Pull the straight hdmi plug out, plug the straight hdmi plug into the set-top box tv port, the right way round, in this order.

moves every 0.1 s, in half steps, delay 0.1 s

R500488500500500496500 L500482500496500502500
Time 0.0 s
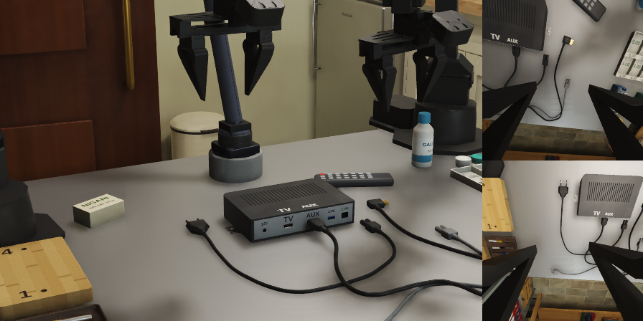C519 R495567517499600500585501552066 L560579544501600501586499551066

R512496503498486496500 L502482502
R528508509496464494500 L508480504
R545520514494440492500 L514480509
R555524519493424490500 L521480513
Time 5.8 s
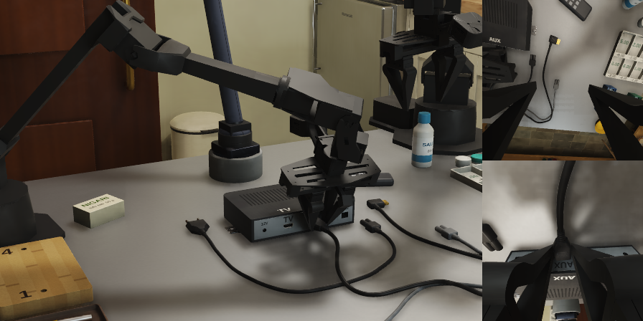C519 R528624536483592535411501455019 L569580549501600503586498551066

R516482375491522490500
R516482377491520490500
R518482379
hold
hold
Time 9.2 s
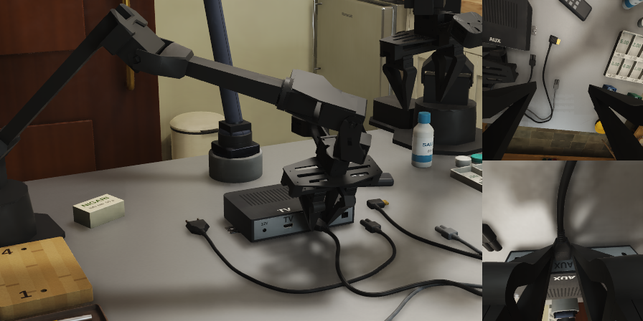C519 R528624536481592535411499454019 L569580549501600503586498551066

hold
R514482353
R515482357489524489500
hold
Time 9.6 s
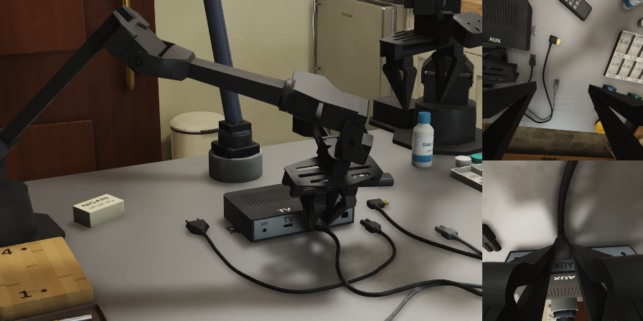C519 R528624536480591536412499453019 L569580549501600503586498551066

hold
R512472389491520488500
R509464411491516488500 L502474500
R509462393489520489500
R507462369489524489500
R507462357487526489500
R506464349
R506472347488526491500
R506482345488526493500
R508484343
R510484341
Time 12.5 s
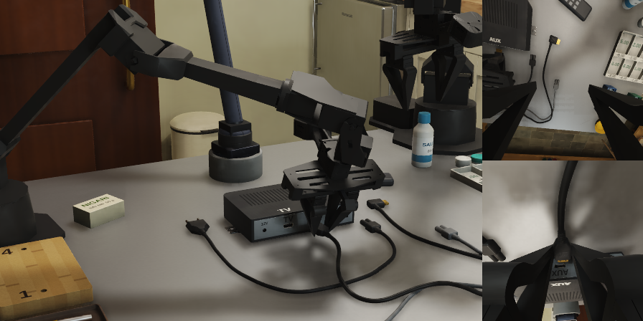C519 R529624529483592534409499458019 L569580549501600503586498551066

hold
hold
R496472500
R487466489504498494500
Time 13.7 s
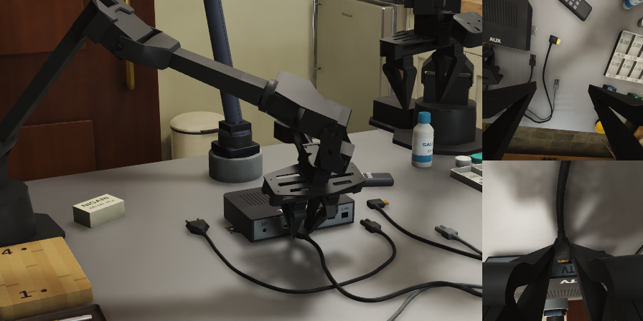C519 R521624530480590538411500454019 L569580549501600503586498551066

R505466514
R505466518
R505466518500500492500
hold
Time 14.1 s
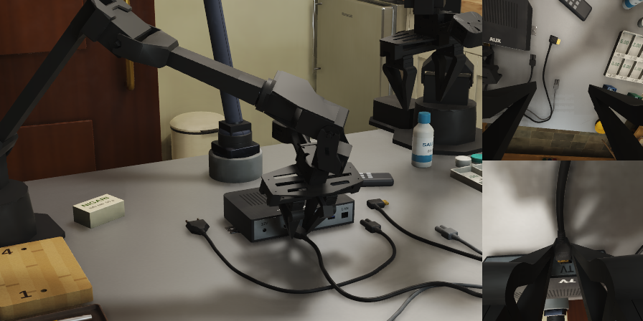C519 R520624530481590538411500455019 L569580549501600503586498551066

hold
R505466510498498492500
R504468504495500490500
R504476500496500492500
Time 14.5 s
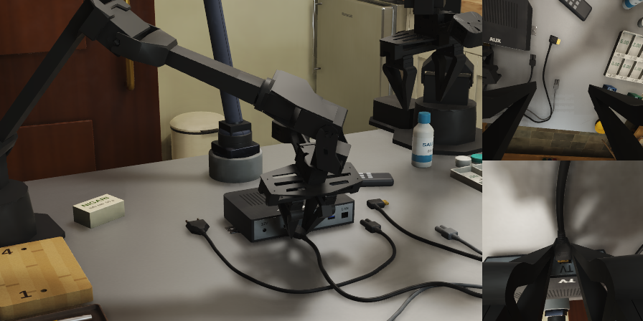C519 R520624530481591538410500456019 L569580549501600503586498551066

R506482498498500494500
R506474504
R507464510500500492500
R505462514
R505462516
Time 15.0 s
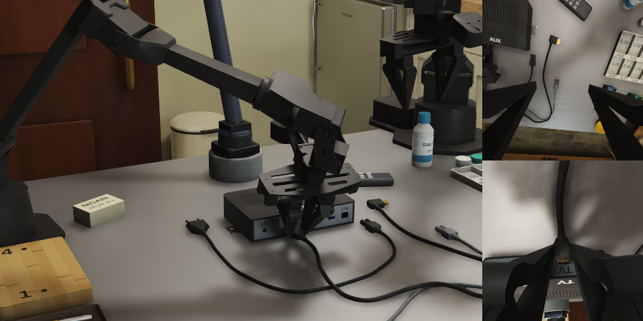C519 R520624530482591537410500457019 L569580549501600503586498551066

R505464518
R505466522
R505466528
R506466534502496492500
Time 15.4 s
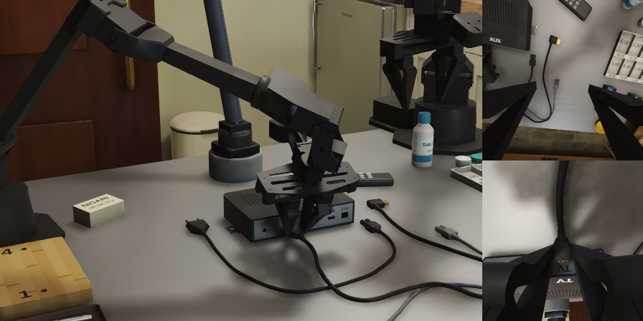C519 R519624530482591537410500457019 L569580549501600503586498551066

R506466534502494492500
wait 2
R504464548499490490500
R503464564497486488500
R502464584499484490500
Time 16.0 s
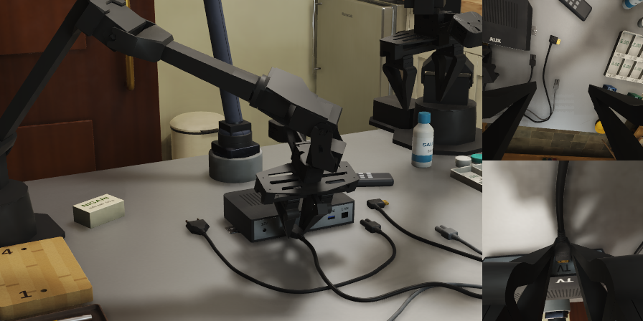C519 R519624530483591537409500458019 L569580549501600503586498551066

R497466604504480492500
R494470616508480496500
R491472629510478497500
R487472635510476499500
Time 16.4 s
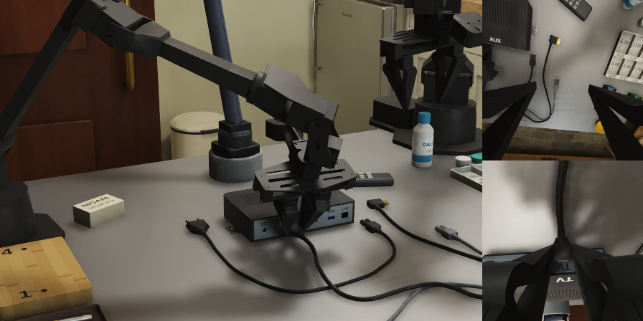C519 R519624531484593535410501457019 L569580549501600503586498551066

R485472639510474499500
R485472637
R485474631510476499500
R491482597508482500500
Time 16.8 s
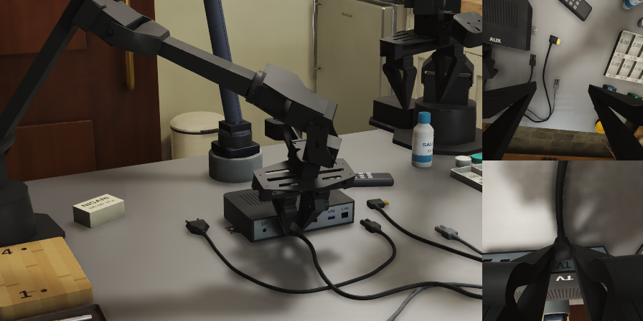C519 R519624532484592535410500457019 L569580549501600503586498551066

R499488556504488498500
R503488526502494498500
R504488502500498496500
R506488496500500496500
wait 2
R504484506500498496531
R503480514500496494500
R503478516
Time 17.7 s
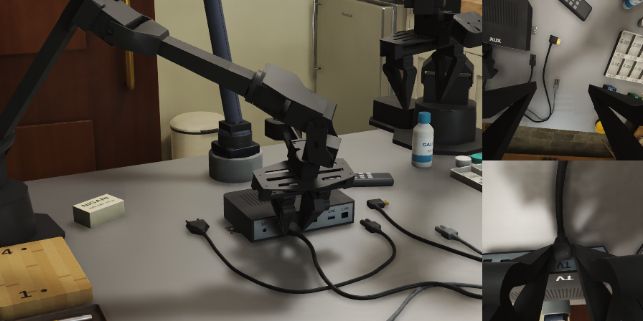C519 R519624532484592535409501458027 L569580549501600503586498551066

hold
hold
R508468506
R512444499
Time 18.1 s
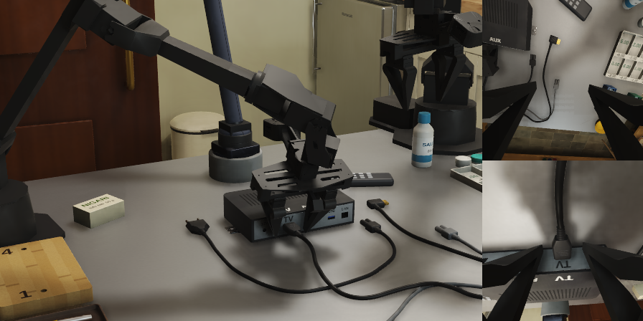C519 R518624533483592534410500457050 L569580549501600503586498551066

R514416491499500490516
R513390483
R509376478
R497382476497500490500
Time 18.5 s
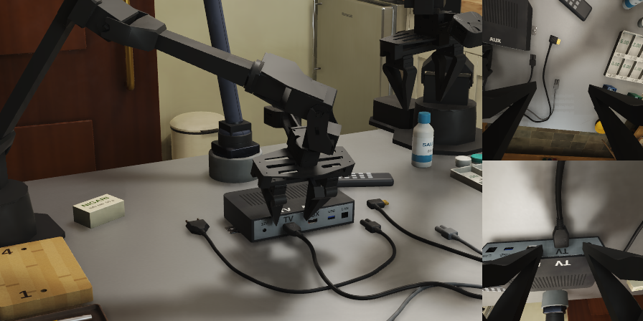C519 R518617532483592535410500456050 L569580549501600503586498551066

R485394477498500492500
R479404481
R479414485
R484434491
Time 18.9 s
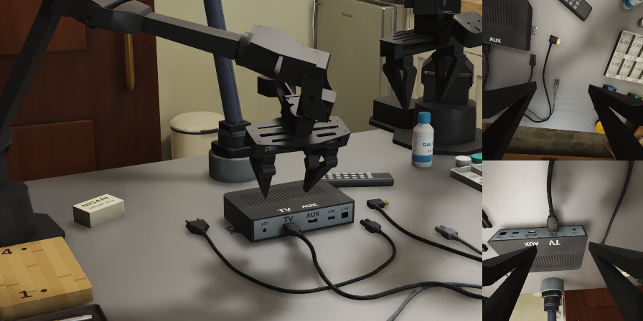C519 R516607529483592534410500456066 L569580549501600503586498551066

hold
hold
hold
hold
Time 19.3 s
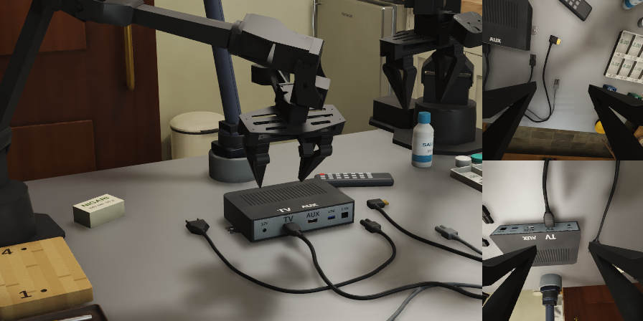C519 R514602528484593534410500456066 L569580549501600503586498551066

hold
hold
hold
hold
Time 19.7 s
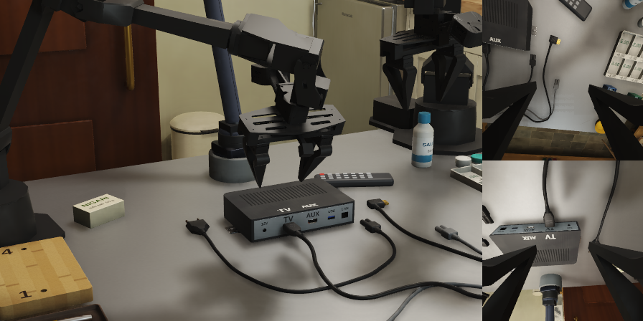C519 R514602528484593534410500456066 L569580549501600503586498551066

hold
hold
hold
hold
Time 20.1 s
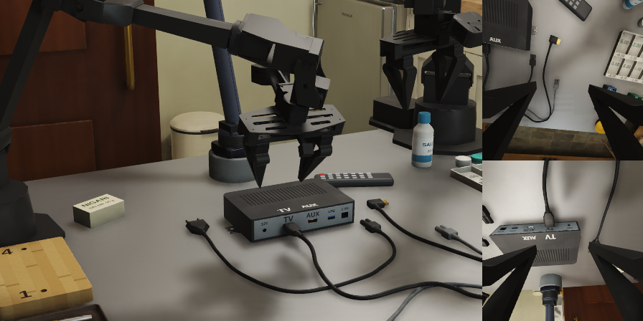C519 R514602528484593534410500456066 L569580549501600503586498551066

done
